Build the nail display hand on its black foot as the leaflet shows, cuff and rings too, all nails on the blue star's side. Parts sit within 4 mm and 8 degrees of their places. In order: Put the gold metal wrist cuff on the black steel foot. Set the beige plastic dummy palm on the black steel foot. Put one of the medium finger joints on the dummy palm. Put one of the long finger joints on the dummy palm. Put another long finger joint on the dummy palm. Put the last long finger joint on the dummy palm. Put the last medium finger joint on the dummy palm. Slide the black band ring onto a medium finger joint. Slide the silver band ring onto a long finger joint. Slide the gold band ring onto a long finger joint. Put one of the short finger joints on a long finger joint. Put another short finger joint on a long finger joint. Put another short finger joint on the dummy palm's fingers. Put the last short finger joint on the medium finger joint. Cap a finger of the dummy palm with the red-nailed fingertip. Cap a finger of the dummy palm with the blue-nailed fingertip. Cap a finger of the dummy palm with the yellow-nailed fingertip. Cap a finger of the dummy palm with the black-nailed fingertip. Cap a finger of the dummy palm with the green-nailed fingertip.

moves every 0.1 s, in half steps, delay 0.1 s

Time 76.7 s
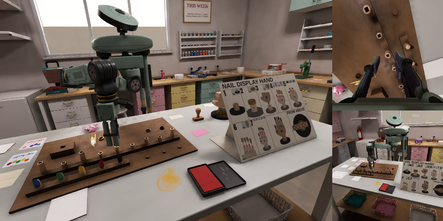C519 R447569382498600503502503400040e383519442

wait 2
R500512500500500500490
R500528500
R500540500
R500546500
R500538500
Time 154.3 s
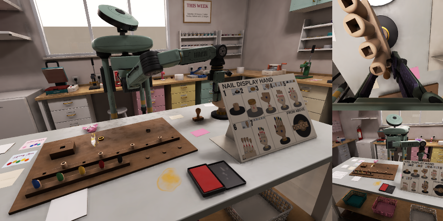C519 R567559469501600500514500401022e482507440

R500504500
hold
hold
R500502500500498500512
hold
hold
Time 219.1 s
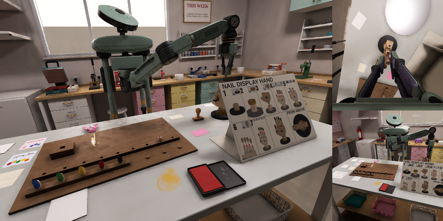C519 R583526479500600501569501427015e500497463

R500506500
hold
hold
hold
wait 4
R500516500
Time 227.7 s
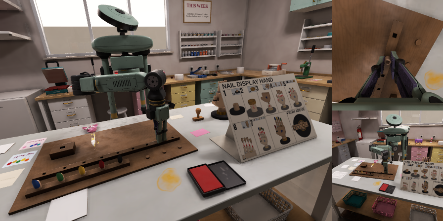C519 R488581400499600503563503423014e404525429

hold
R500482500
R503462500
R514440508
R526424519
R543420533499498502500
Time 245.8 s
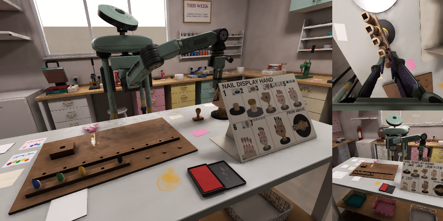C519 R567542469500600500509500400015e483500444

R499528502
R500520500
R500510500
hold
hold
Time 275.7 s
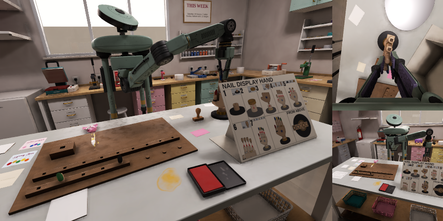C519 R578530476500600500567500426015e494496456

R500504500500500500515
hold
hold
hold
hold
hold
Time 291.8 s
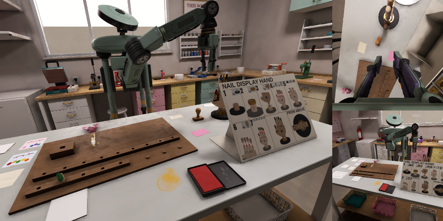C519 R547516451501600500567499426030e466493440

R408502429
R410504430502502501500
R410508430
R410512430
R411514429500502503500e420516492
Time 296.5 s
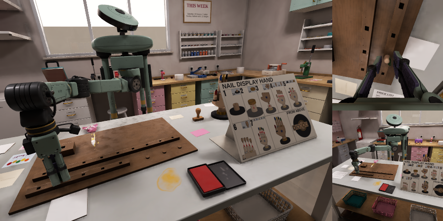C519 R413579348498600503562504422030e394529433

hold
R500500500500500500470
hold
hold
hold
hold
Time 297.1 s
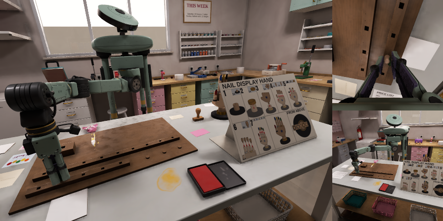C519 R413579348498600503562504422016e394529433

hold
hold
hold
hold
hold
R500484500
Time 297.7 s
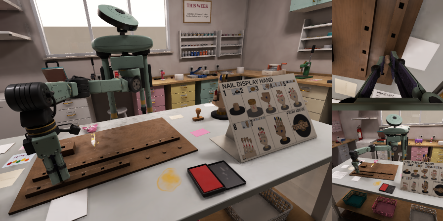C519 R413579348498600503562504422015e394529433

R504466501
R517456510
R536454526
R559458545
R574466558
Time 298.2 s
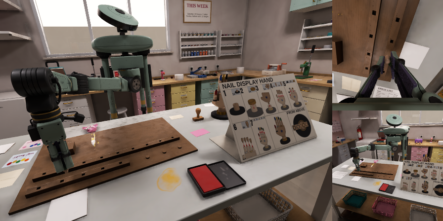C519 R418569351498600503562503422015e393525434

R584468565501498498500e483464520
R586470566e490460517
R586470566
R584470565
R585470563
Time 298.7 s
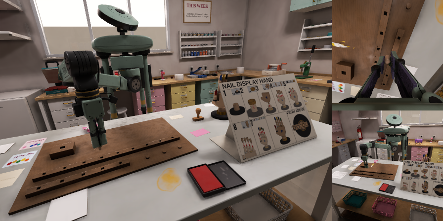C519 R441561368498600502563503422015e389517439

R588468566501498498500
R588468566
R586470566
R588470566
R587470564
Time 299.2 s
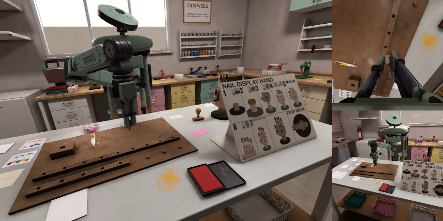C519 R463553386498600502563503423015e393511438

R588468566500498497500
R586470566e542484486
R586470566e549486483
R584472565e555482485
R585470563500498500500
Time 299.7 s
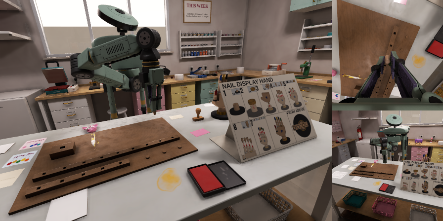C519 R487545404499600502564502423015e404505435

R584470565
R586468566
R582470564
R585470563
R585470563500498497500e577486496
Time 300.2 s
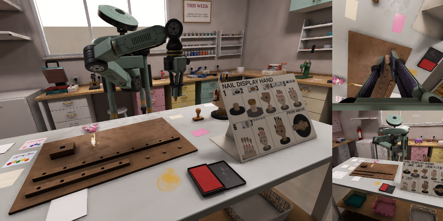C519 R509536421499600501565502424015e422498433

R586470566e581492497
R586470566e590504495
R586470566e594500503
R583472562500498500500e590488515
R584470565e589480527
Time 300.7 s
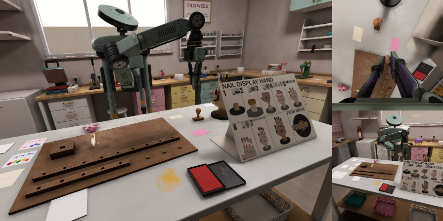C519 R533528438499600501566502425015e445496433

R586470566498498499500
R584472565
R584470565
R582470564
R584470565
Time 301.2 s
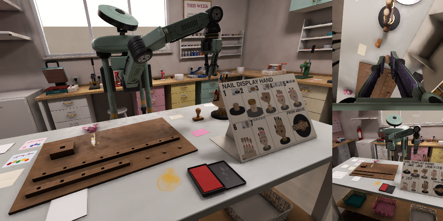C519 R555520456499600501566502425015e470491443

R585472563
R585476563497498498500
R586482566
R585490563
R572510551
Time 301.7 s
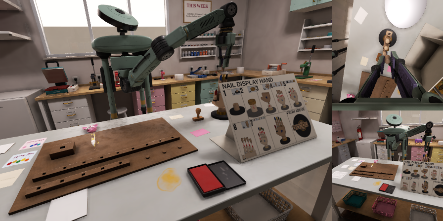C519 R578514474499600500567501426015e495490462

R557530541
R531538522
R513534507
R503522500
R501514498
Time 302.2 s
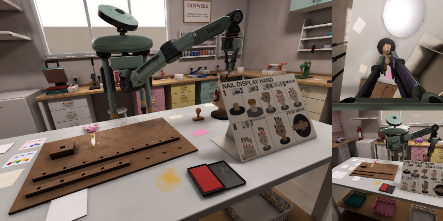C519 R588521481500600499567500426015e506495473

R500508500
hold
R500502500
hold
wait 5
R500516500
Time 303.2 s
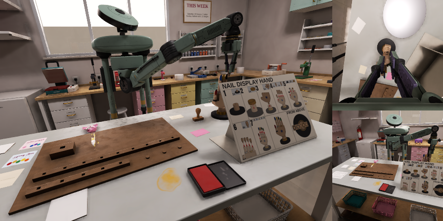C519 R588522481500600500567500426015e506496472

R500532500
R500540500
R500536500
R500528500
R500518500
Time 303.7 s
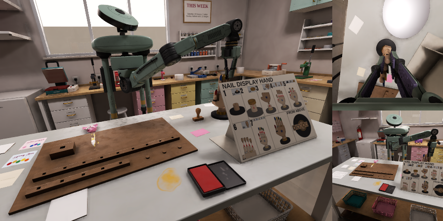C519 R588530481500600500567500426015e504498467

R500508500
hold
hold
R500508500
R500514500
hold
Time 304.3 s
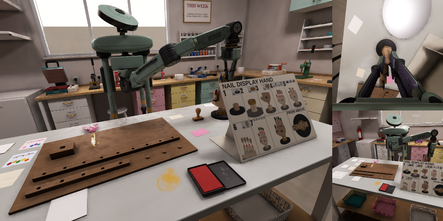C519 R588533481500600500567500426015e504499465

hold
R500502500
R500502500500498500515
hold
R500502500500500500500
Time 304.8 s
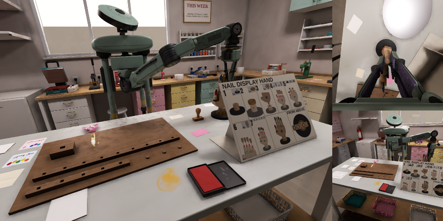C519 R588534481500600500568500426017e504500465

hold
hold
hold
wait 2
R500492500500500500540
R500480500500500500540
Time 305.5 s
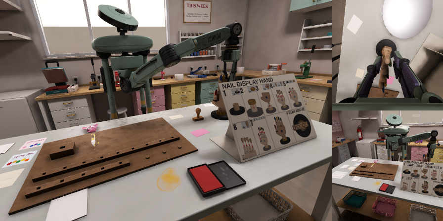C519 R588534481500600500567500426030e504500465

R500466500500500500540
R497454500500500500540
R488444503500500500540
R473444507500500500540
R446466510500500500540
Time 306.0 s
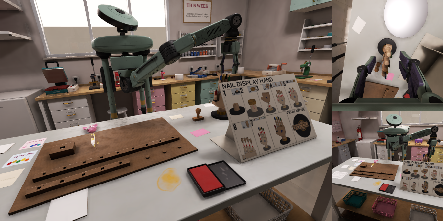C519 R586522482500600500567500426065e504496469

R421492515500500500540
R405510516500500500540e428496422
R396516519500500500533e427504423
R401516518502500501500
R415514516
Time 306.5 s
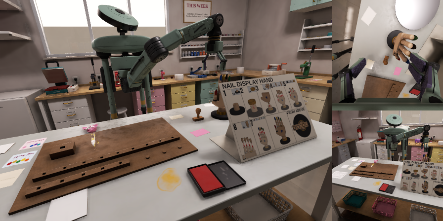C519 R564522486501600499567498426109e488492453

R436512513
R460508508
R480504503
R494502501
hold
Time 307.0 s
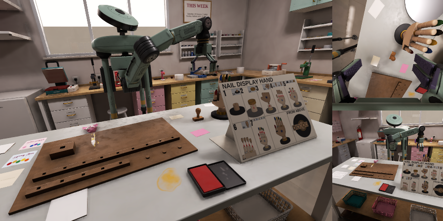C519 R552524488501600500567499426120e477492446

hold
hold
hold
hold
hold
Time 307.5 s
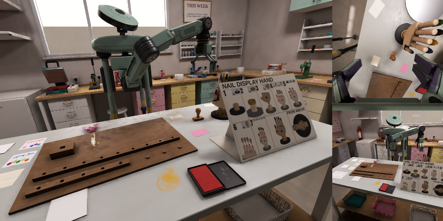C519 R552524488500600500567500426120e477492446

hold
hold
hold
hold
hold
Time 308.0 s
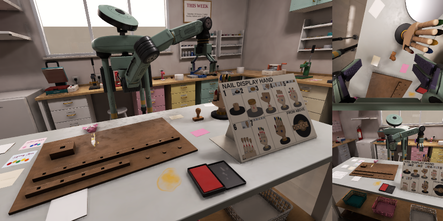C519 R552524488500600500567500426120e477492446

done
